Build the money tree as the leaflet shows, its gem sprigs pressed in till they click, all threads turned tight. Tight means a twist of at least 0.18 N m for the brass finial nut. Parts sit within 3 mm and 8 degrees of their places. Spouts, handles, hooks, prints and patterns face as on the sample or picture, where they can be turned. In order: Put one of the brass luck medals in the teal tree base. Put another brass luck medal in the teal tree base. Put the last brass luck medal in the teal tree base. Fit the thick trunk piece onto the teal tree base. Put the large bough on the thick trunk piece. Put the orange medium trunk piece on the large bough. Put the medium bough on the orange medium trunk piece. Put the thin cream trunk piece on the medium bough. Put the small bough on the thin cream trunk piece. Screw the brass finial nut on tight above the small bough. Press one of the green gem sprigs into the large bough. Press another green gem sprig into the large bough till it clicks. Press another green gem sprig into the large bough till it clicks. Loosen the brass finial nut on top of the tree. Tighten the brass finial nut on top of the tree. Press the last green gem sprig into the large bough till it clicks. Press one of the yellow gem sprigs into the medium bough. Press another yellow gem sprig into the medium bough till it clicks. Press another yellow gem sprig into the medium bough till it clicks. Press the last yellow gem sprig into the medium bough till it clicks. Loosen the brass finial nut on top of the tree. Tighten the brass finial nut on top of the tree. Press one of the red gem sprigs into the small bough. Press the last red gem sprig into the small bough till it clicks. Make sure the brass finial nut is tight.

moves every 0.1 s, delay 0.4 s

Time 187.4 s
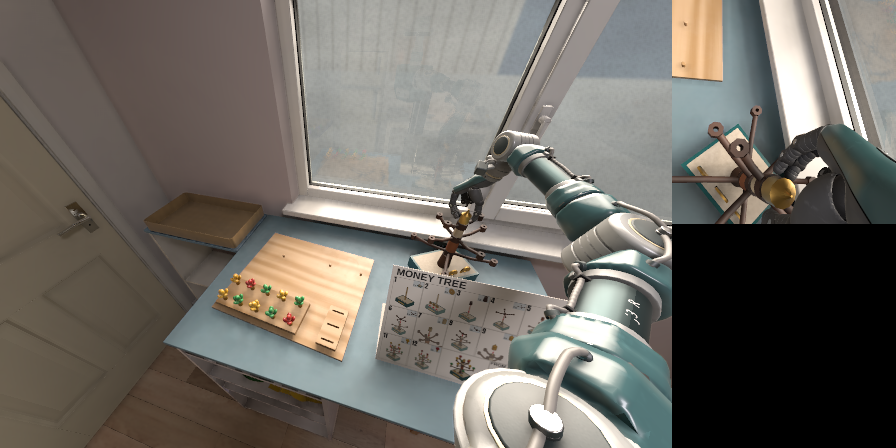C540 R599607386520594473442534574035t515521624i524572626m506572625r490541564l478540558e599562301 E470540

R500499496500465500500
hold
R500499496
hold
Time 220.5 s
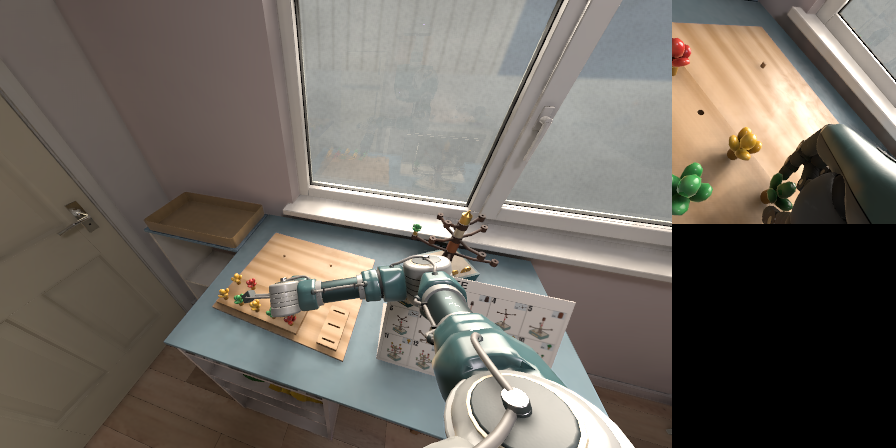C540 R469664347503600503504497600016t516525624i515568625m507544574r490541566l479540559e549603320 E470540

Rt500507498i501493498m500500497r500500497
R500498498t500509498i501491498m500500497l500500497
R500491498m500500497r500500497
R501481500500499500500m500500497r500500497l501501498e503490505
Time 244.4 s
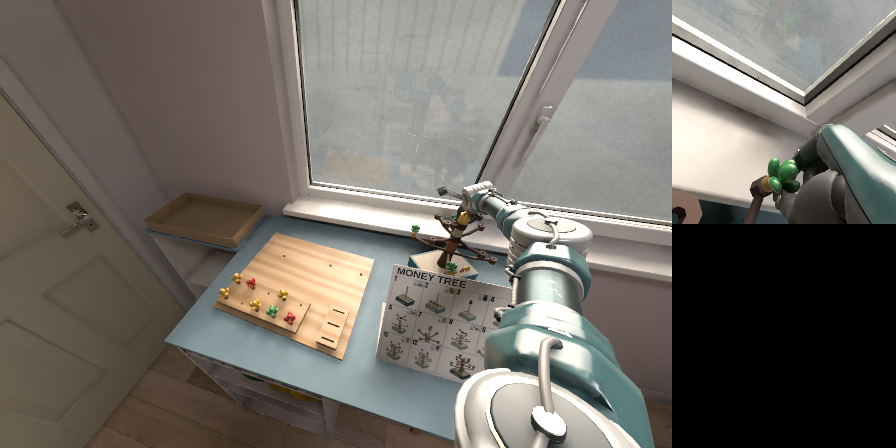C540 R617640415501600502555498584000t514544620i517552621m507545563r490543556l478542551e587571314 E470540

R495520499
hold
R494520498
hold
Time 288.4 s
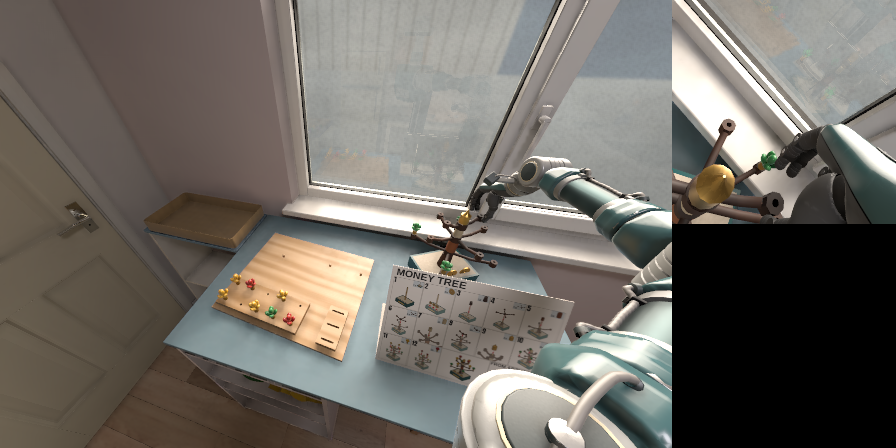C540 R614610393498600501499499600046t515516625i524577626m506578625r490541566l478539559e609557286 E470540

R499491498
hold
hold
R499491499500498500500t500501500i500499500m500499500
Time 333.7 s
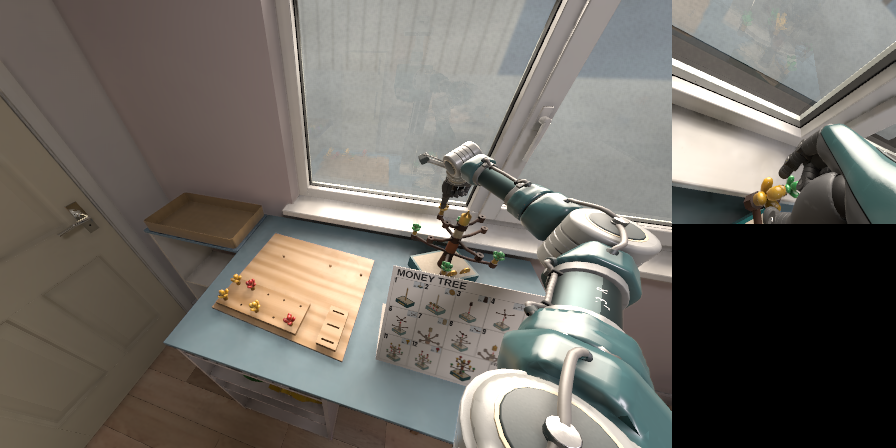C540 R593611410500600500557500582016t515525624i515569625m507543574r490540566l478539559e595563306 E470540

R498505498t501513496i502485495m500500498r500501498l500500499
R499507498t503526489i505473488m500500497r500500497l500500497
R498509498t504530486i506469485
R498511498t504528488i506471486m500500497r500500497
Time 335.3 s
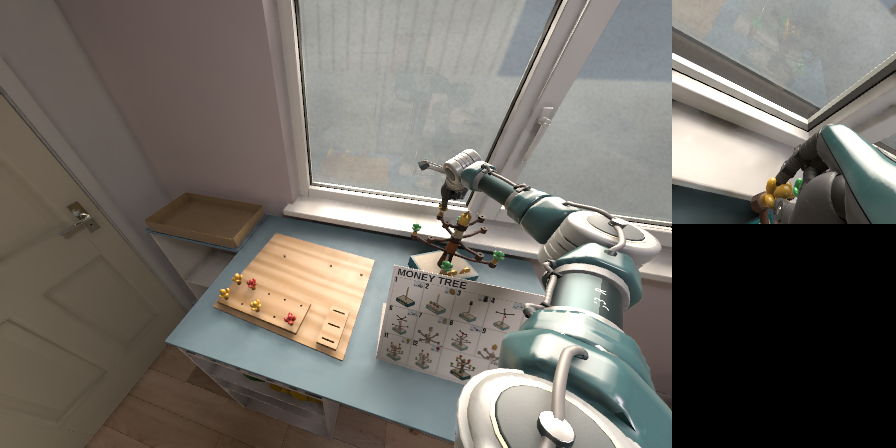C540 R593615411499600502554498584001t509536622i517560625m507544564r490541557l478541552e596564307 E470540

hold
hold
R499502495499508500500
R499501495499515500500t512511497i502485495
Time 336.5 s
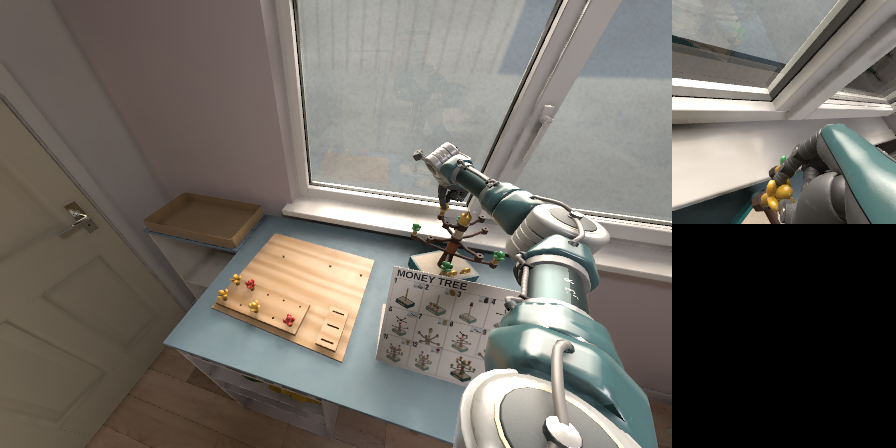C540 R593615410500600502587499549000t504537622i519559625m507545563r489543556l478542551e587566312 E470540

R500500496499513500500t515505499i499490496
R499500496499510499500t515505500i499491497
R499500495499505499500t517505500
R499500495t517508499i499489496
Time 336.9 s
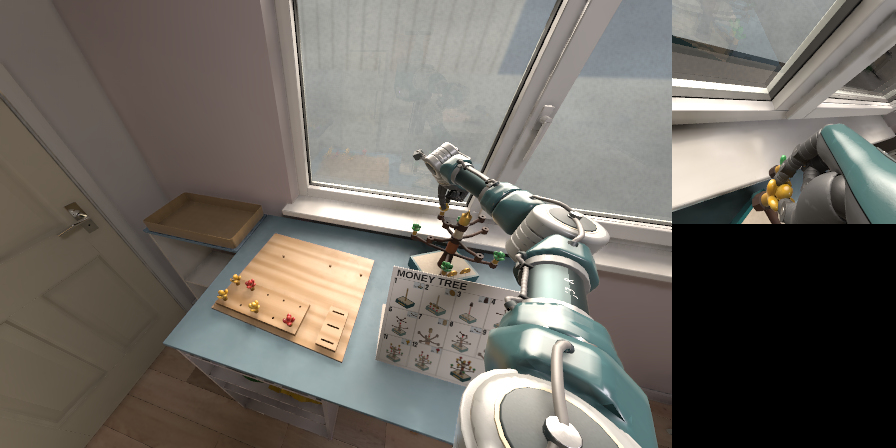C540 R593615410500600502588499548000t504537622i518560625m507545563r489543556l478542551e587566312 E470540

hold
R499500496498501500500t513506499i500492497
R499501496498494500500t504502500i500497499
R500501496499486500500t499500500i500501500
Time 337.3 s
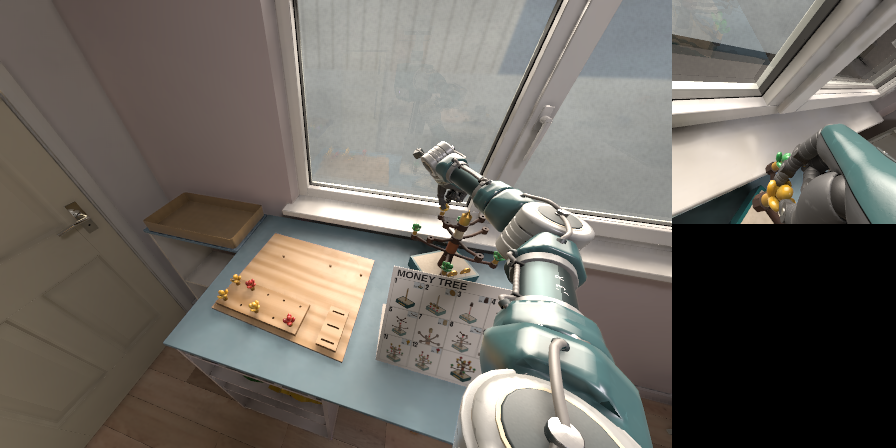C540 R593615410501600502592499539000t503537622i518560625m507545563r489543556l478542551e584567315 E470540

R500501497500482500500t498499500i500501500e512497491
R500500498499481500500t498498500i500501500
R500500499499481500500t498497500i501501500
R499499499500481500500t499493500i500505500m500500502r500499501l500499501
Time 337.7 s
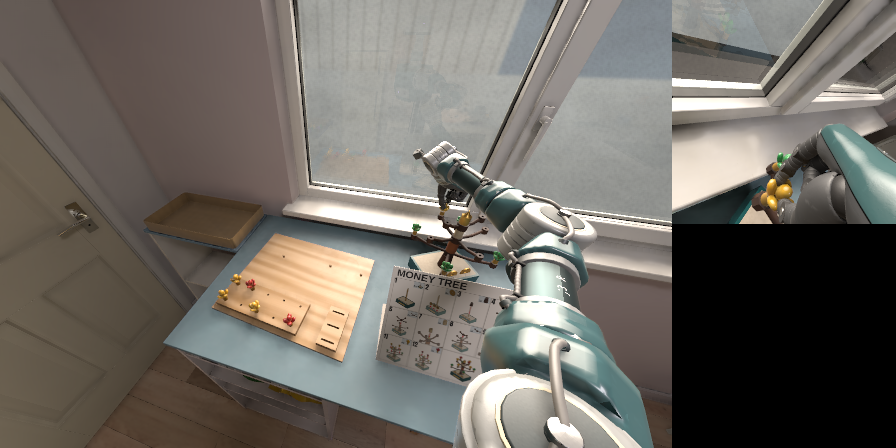C540 R593615410500600501589499546001t505537622i518560625m507545563r489543556l478542551e585567315 E470540

R499496499500481500500t503485501i499512500m500499505r501497503l500499504
R500491498500481500500t507479501i498516499m500500506r500498506l500499503
R500484497500483501500t509482501i498511500m499500506r500499504l501499506
R499480497500486501500t506493501i498504500m499500506r500500503l501499504
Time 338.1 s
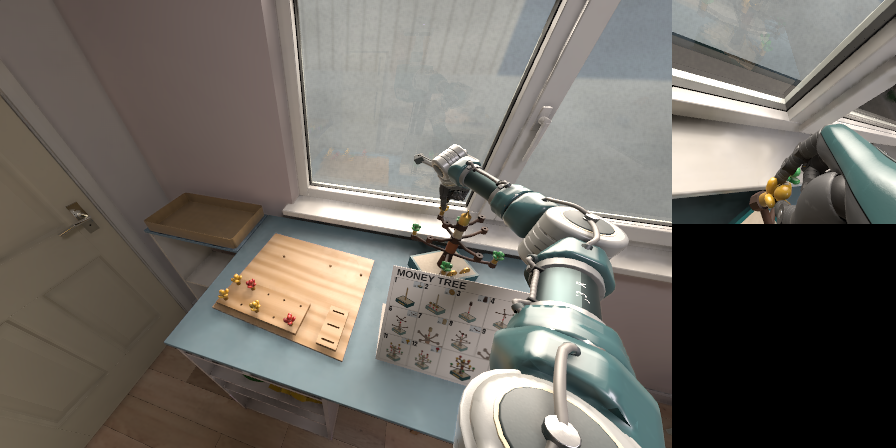C540 R593615411500600501573499568006t506533623i518564626m507545563r489543556l478542551e591565311 E470540

R499481498500489500500t503501500i499499500r500500502l501499504
R499485498500492500500m500499503r500500502
Ri500499500r500500502
R500497498t500501500r500500502l500500501
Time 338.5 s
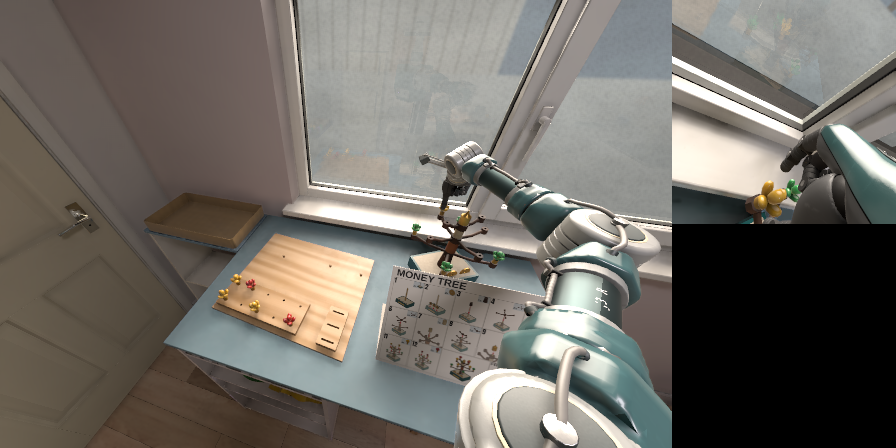C540 R593610410500600500552500585034t513513624i516579625m506544570r490540561l478540556e595564306 E470540

Rr500500502
Rr500500502
R497499497500499500500
R488501494500498500500
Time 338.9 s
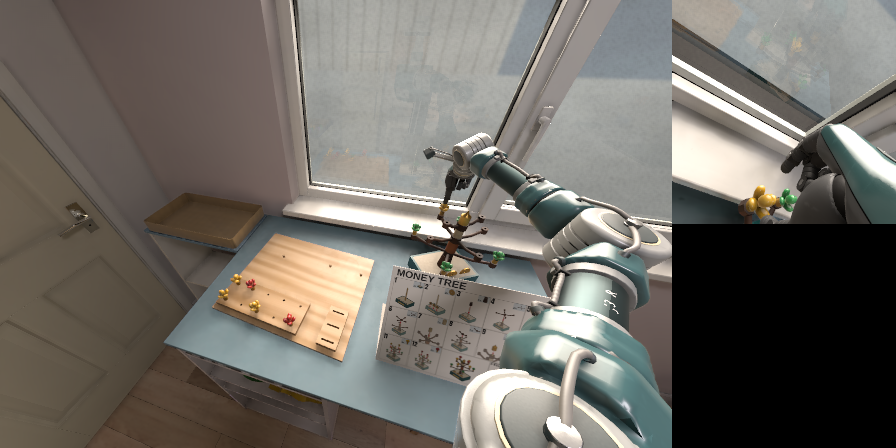C540 R593605410500600500544500590030t515516624i515578625m506543574r490540564l479539559e596562305 E470540

R478504489500497500500
R465508483500495500500
R455510479501494500500
R449511478501493500500
R449512477500492500500
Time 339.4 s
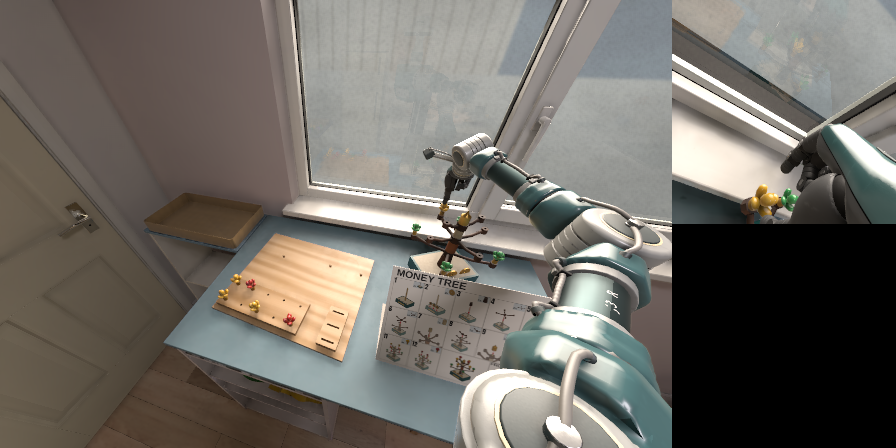C540 R591606410500600500543500590029t515516624i515578625m506543574r490540566l478539560e596562304 E470540

R449512477499491500500
R449512478500491500500
R449512478500491500500
R449512477500491500500
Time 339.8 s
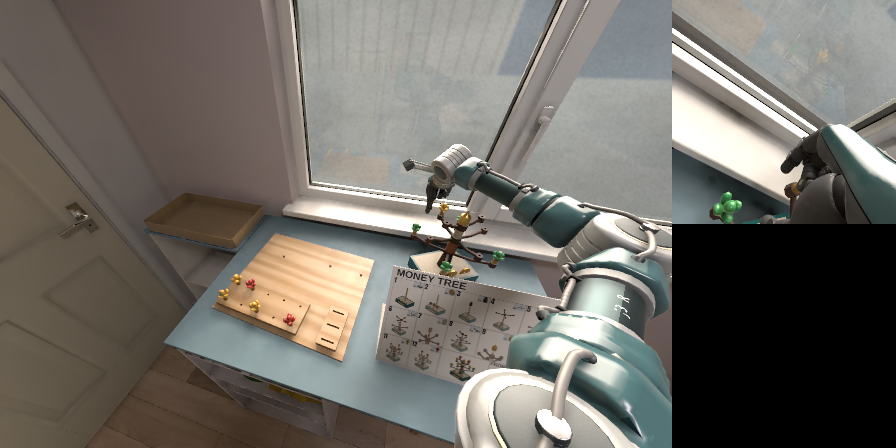C540 R573610402500600502535498594029t515516624i515578625m506543574r490540566l478539560e599562301 E470540

R449511477500490500500e492503510
R449512477500490500500
R450511478500490500500
R450512477500490500500
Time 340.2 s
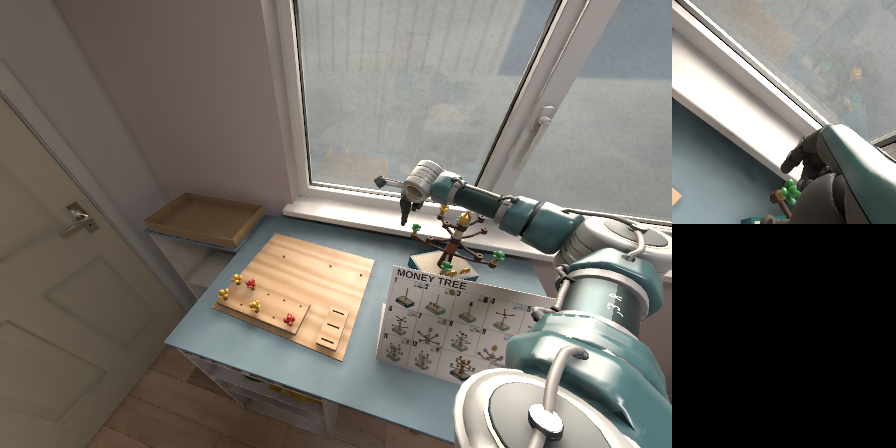C540 R551615393501600502522498598029t515516624i515578625m506543574r490540566l478539560e598564302 E470540

R449511477500490500500
R449511477500490500500
R449512477500490500500e478510517
R449512477500490500500
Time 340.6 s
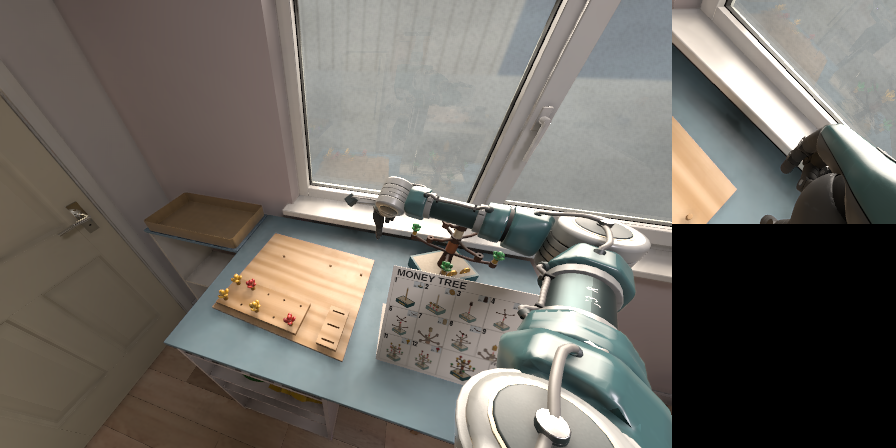C540 R530621384501600502507498600029t515516624i515578625m506543574r490540566l478539560e594566307 E470540

R449512477500490500500
R450513477500491500500
R450512477500491500500
R450512477501490500500e467512514
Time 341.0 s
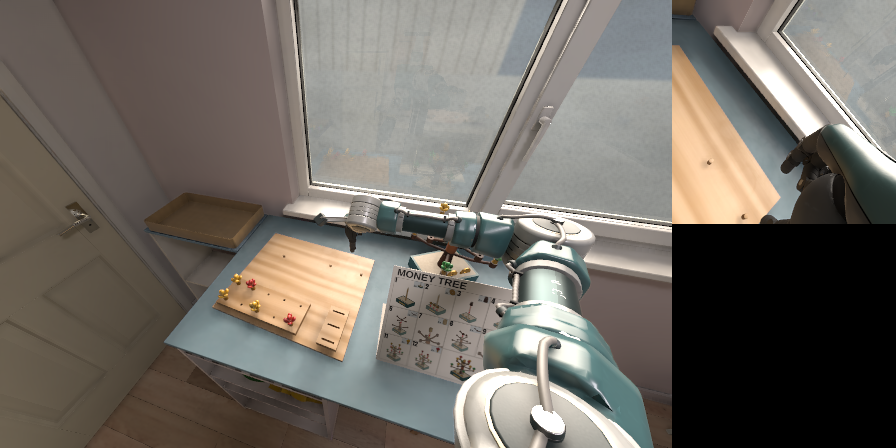C540 R510625376501600502494498600029t515516624i515578625m506543574r490540566l478539560e585571314 E470540

R450513477501490500500e465512513
R450513477500491500500e463514511
R450515477500491500500e461515509
R451515478501491500500e460513507
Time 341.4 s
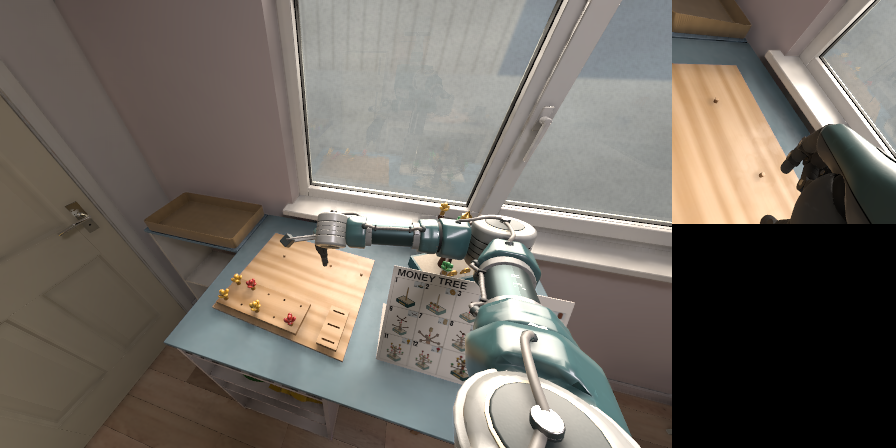C540 R486631365501600502478498598029t515516624i515578625m506543574r490540566l478539560e572578322 E470540

R451516478501492500500
R452517478500492500500
R453520478500492500500
R456522479501493500500
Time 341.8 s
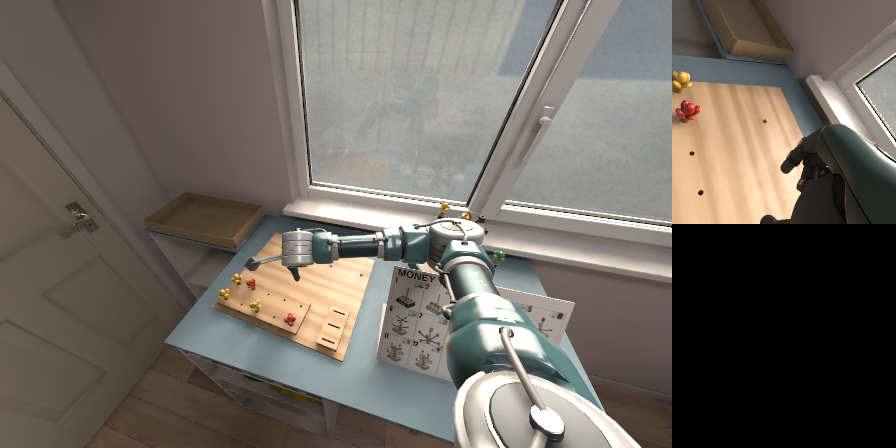C540 R464638356501600503464497593029t515516624i515578625m506543574r490540566l478539560e556583327 E470540

R469523484501495500500e471510496
R483520491500496500500e484508496
R493511496e494506497
hold
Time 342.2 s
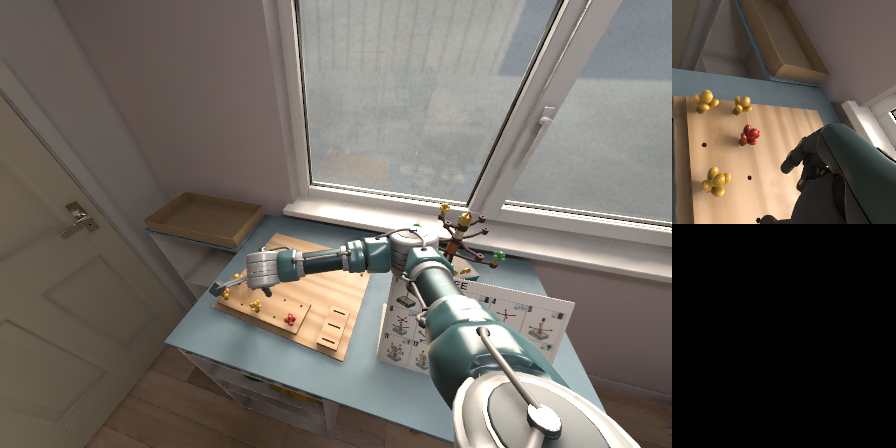C540 R443646347501600504453497588029t515516624i515578625m506543574r490540566l478539560e538590328 E470540

hold
hold
hold
R500507499501499500500t500504500i500495500
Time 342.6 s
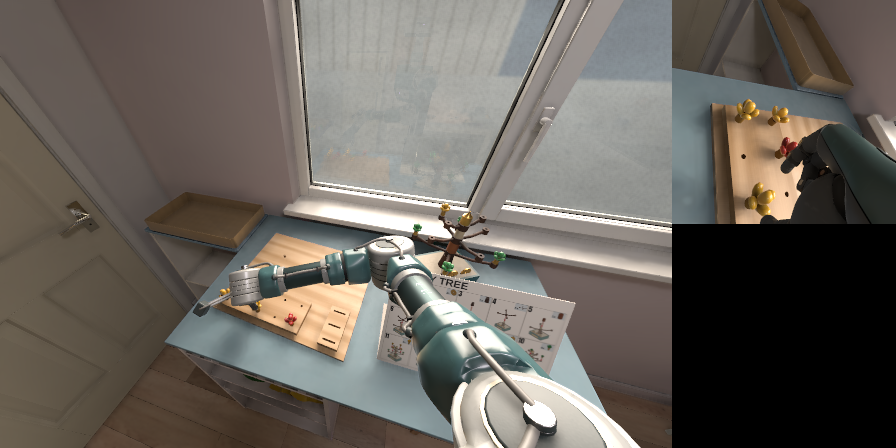C540 R435654343502600504448498585029t515516624i515578625m506543574r490540566l478539560e530594326 E470540

R500515499
R501519498500499500500t500504500i500495500
R500518498500498500500t500504500i500495500
R500515498i500495500
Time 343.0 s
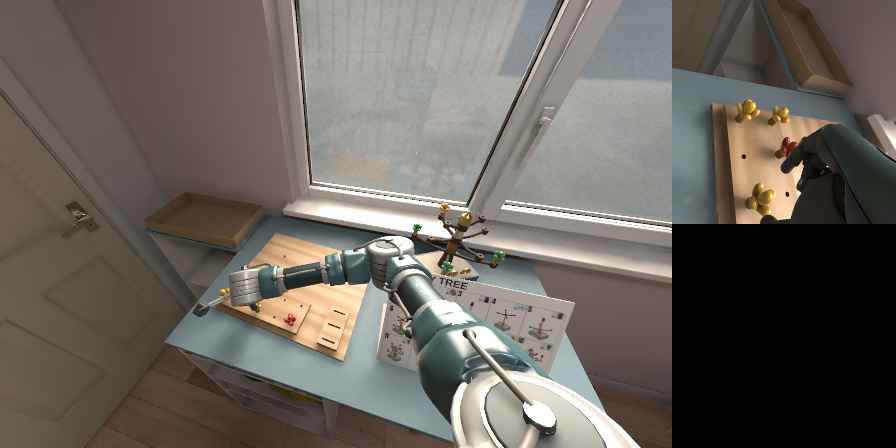C540 R434654343501600504448497585029t515516624i515578625m506543574r490540566l478539560e529594326 E470540

R499509499t500503500i500495500
R500505499t500503500i500495500
R500502498t500503500i500495500
Rt500503501i500495500
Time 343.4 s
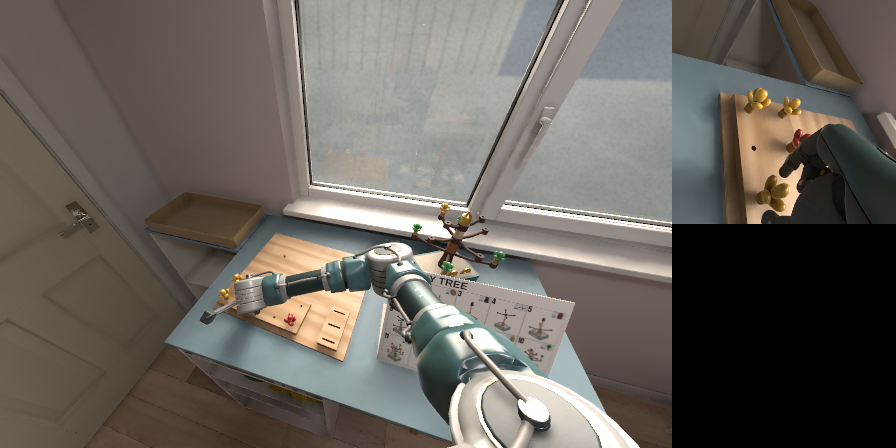C540 R434662343501600504446497584021t515521624i515571626m506543574r490540566l478539560e529598324 E470540

Rt500503500i500494500
Rt500504500i500496500
Rt500502499i500498499
Rt500507499i501493498r500500499l501500499
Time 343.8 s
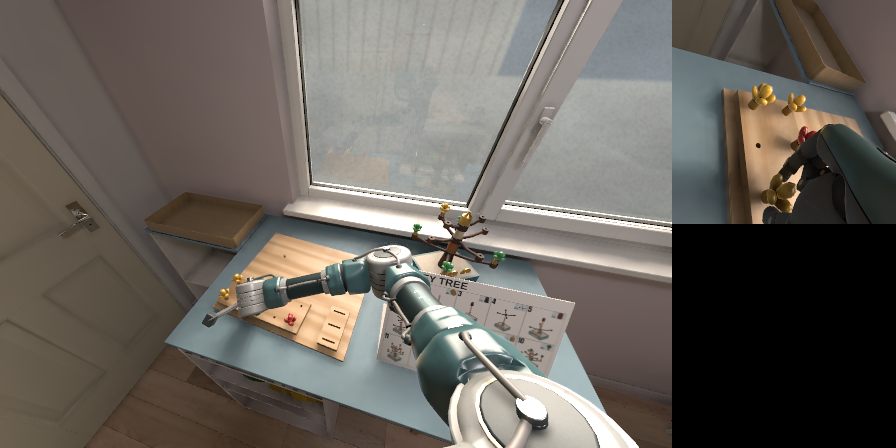C540 R434664343501600504446497584015t515524624i515566626m506543574r490540566l478539560e529599324 E470540

Rt501513497i502487496m500500497r500500497l501500497
R500498499t502518495i503482494
R500490499m500500497r500500497
R502481499t501518495m500500497r500500497l501500497e503489506
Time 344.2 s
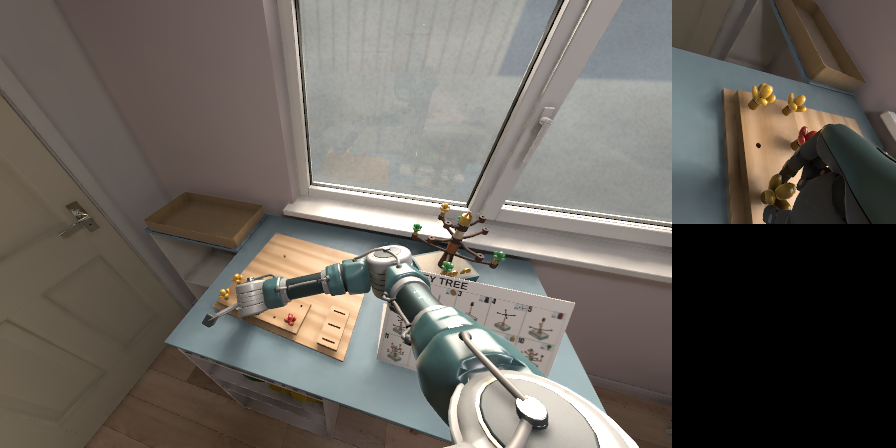C540 R434664343501600504446497584013t515525624i515563626m506543574r490540566l478539560e529599324 E470540

R513473502500499500500m500500497e515483509
R526468506500498500500i502483494m500500497r500500497
R538469510500497500500t502517495m500500497r500501497l500500498
R545472511499496500500
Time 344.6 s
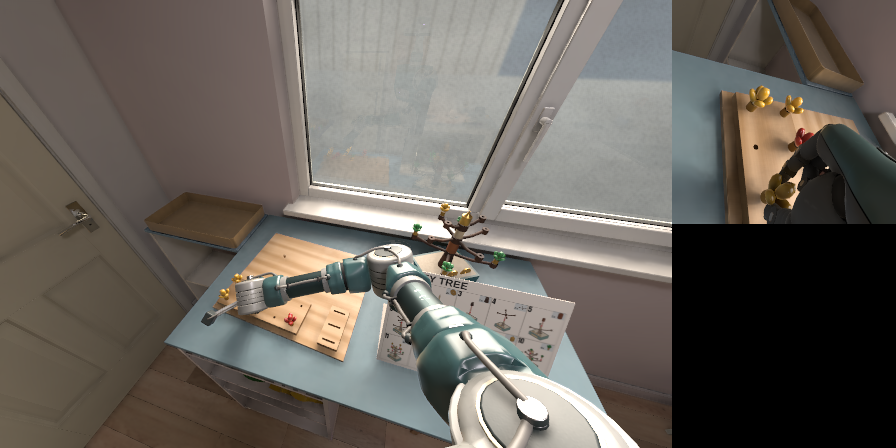C540 R434663343501600504446497584010t515527624i516562625m506543571r490540563l479539557e530599324 E470540

R548476511499496500500m500500497r500501498l500501498e550477499
R548477512500496499500e550475496
R547478512500496499500m500500497r499501498e550478491
R548479511499496500500e551478486
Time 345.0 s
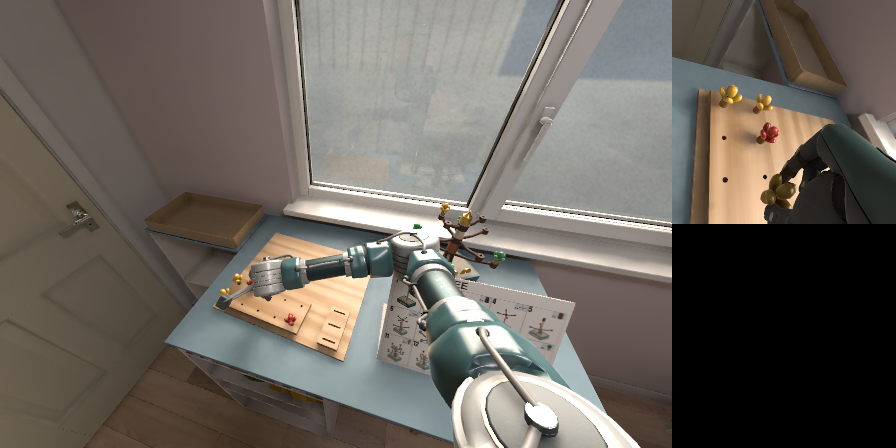C540 R447649347501600505443497582010t515527624i515562625m506544567r490540559l479539554e541591327 E470540

R549480511499496500500m500501498l500501499e549476483
R550480512499495500500
R550480512499495500500r500502499l500501499
R549481512500495499500
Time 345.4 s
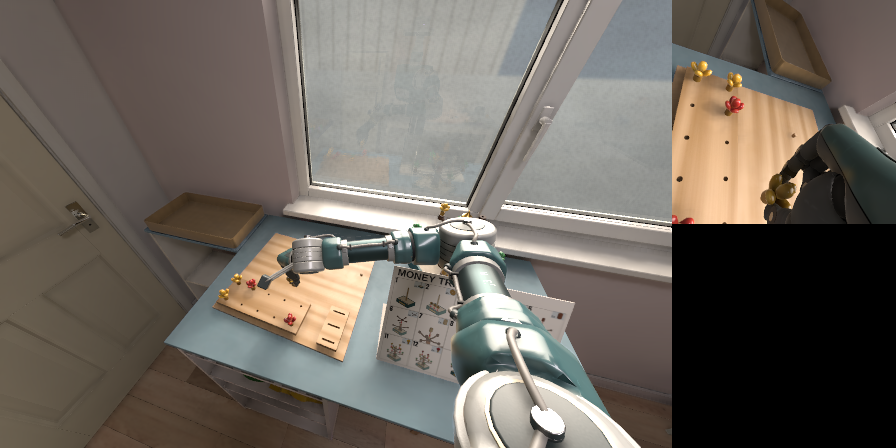C540 R468639352501600505438497578010t515527624i515562625m506544564r490541557l479540552e563581325 E470540

R549482512500496499500
R550482512499496500500
R550481512499495500500
R548482512500495500500
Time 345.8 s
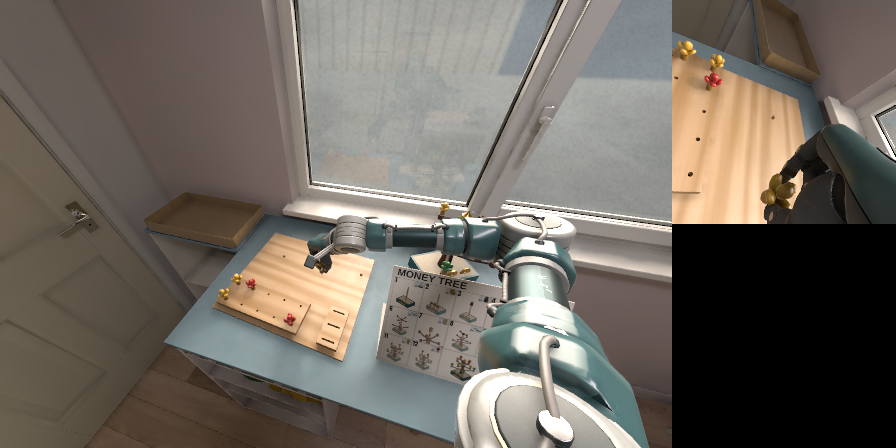C540 R490631358500600504432498574011t515527624i515562625m506545563r490542556l478541551e583571316 E470540

R547483512500496500500
R547484511499496499500
R547484510499495499500
R547484511500495500500
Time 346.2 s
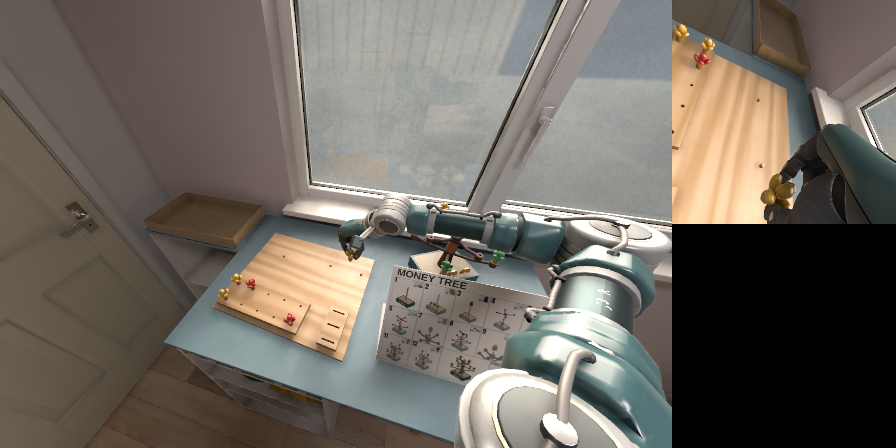C540 R512623363500600503427498569011t515527624i515562625m506545563r490543556l478542551e597564304 E470540

R549484511500496500500
R550484511499496500500
R551485511499495499500
R551487512500495499500
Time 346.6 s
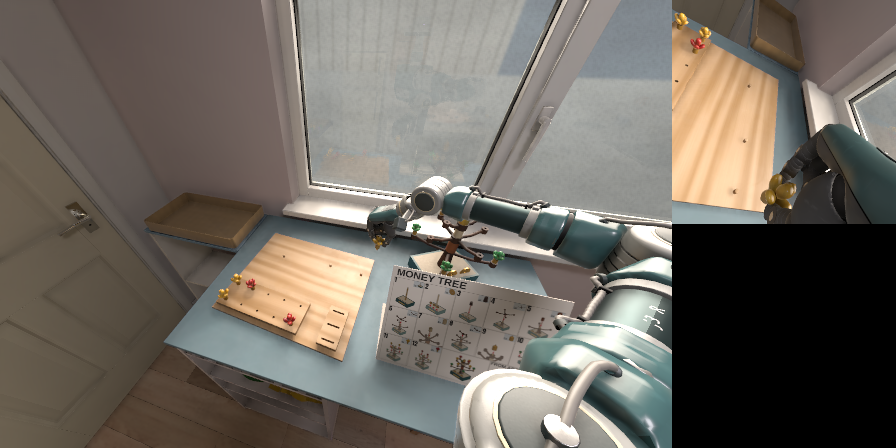C540 R532616369501600503423499564011t515527624i515562625m506545563r490543556l478542551e605559293 E470540

R551489512500496500500
R548493511500497500500
R536502507500497499500
R522509504
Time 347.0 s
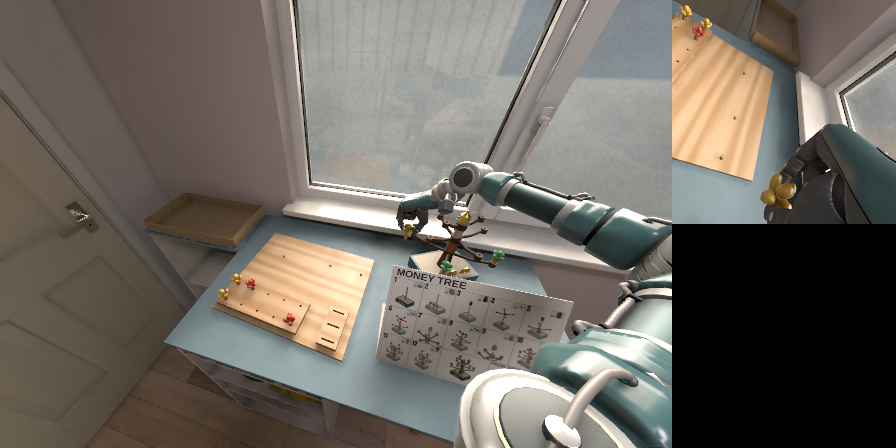C540 R555610375500600502419499559011t515527624i515562625m506545563r490543556l478542551e608557287 E470540

R509508501
hold
hold
hold
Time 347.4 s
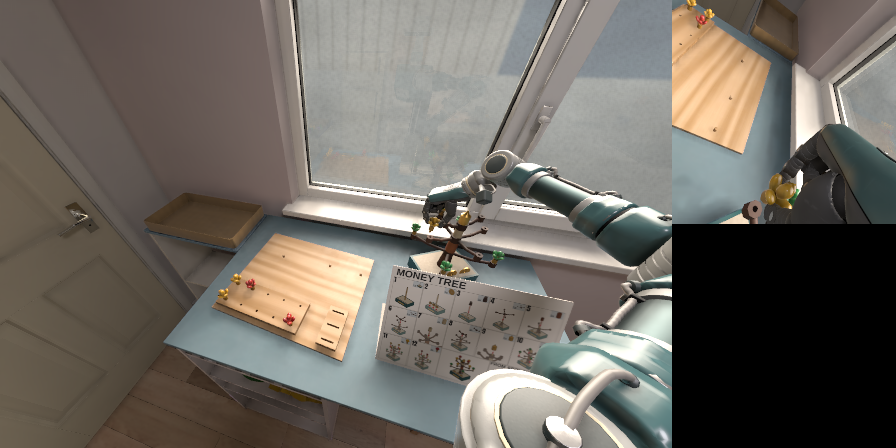C540 R573609379500600502416499555011t515527624i515562625m506545563r490543556l478542551e608557287 E470540

R499502497499503499500
R498505497498505498500
R498505498499504499500
R498504498
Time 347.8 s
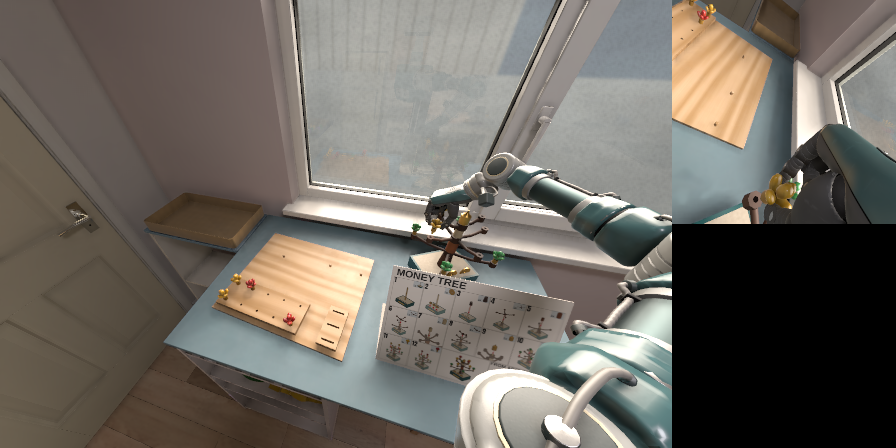C540 R574610380501600502416499555011t515527624i515562625m506545563r490543556l478542551e608557287 E470540

R499504498
R500505498
R500505498
R499504498
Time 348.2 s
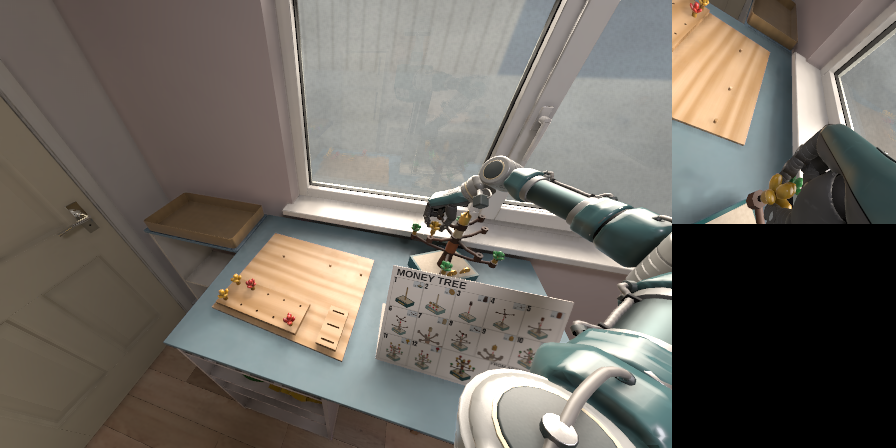C540 R574612380502600500419502559011t515527624i515562625m506545563r490543556l478542551e608557287 E470540

R499502498
hold
hold
Rt501513497i502487496
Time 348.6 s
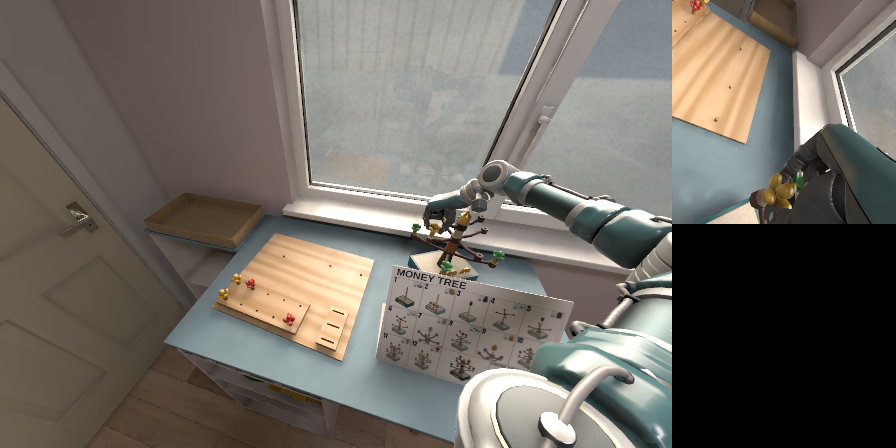C540 R574615380502600500419501559011t515527624i515562625m506545563r490543556l478542551e608557287 E470540

Rt500504499i500495499
Rt500499500i500501500
Rt500499500i500501500
Rt500498500i500502500
Rt500498500i500502500
Rt500494500i500507500m500500502r500499501l500499501
Rt500495500r500499502
Rt500498500m500498507r500498506l501498505
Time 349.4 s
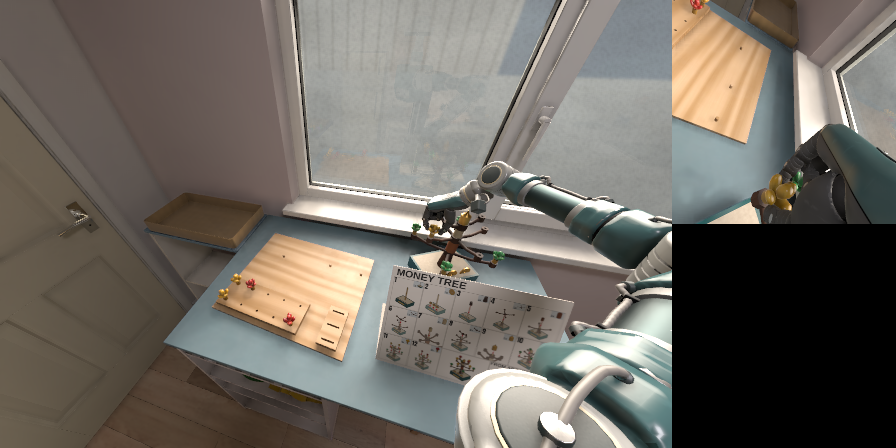C540 R574616380502600500419501559014t515526624i515564626m506545563r490543556l478542551e608557287 E470540

Rt500501500m500498508r500499504l501499504
Rm500499507l501498504
R499498498m500500503r500498503l500499504
R499497498m500500502r500498503l500500504
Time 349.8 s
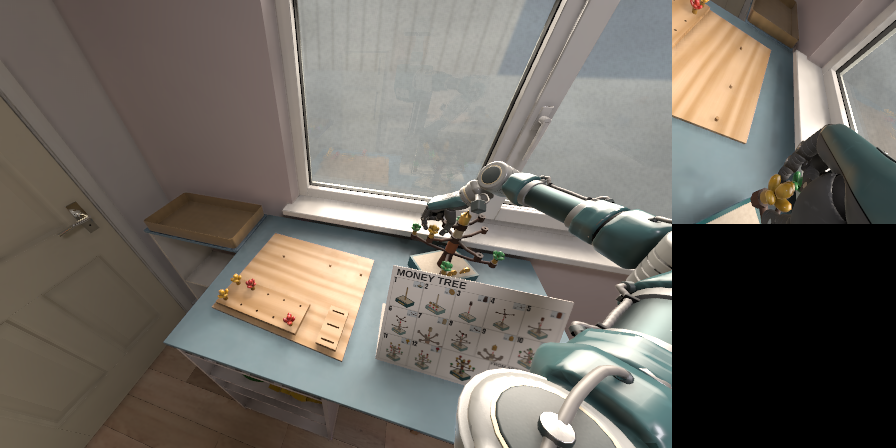C540 R574616380502600500419501559022t515521624i515570626m506545564r490542557l478541552e608557287 E470540

R500495498m500500502r500499503
R500493498r500500502
R500491498500500501500m500501501
R500491498500500502500m500501501r500501501
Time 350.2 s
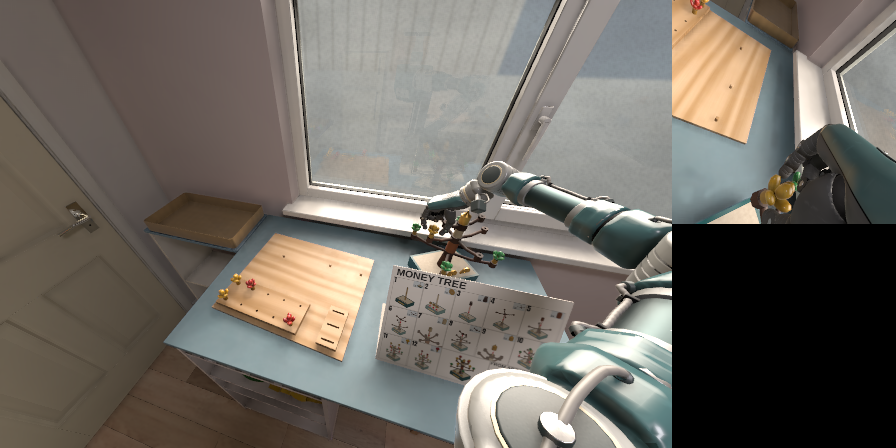C540 R574615379502600500419501559020t515522624i515571626m506543572r490540562l479538557e608557287 E470540

R500492498r500501501
R500494499500500501500
R499496499
hold
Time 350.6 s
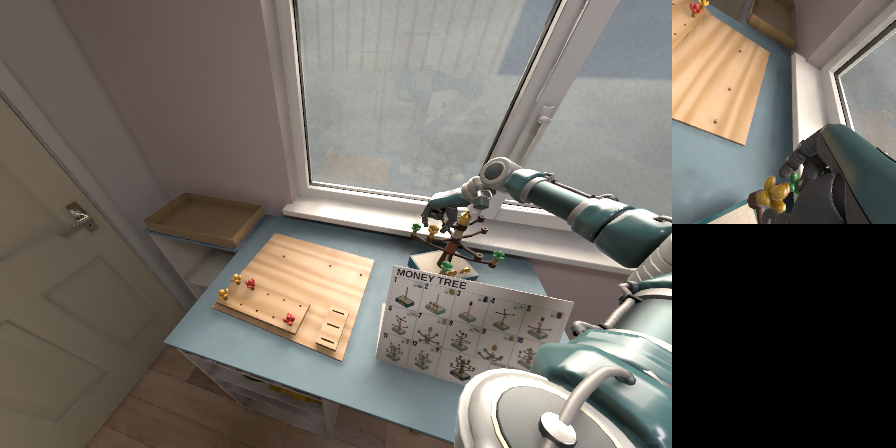C540 R574612379501600500419501559020t515522624i515571626m507543574r490539565l478539560e608557287 E470540

hold
hold
R500501498500497500500t500505500i500493500
R500503498500495500500t500511500
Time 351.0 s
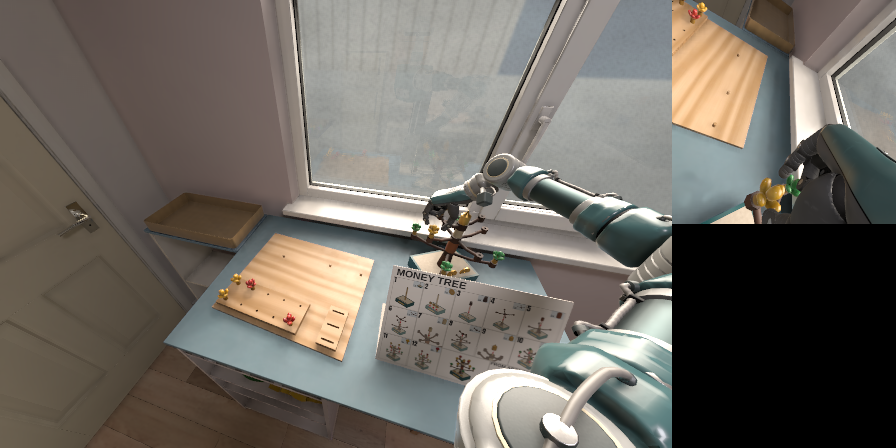C540 R574611380500600500419500559020t515522624i515571626m507544574r490540566l478539560e608557287 E470540

R499504498500495500500t500510500i500493499
R499504498500496500500t500504500i500494500
R499504498500497500500t500499500i500497500
R499505498t500506498i501491498m500500499r500500499l501500499
R499506498t500501500i500499500m499500500r500500501l501500500
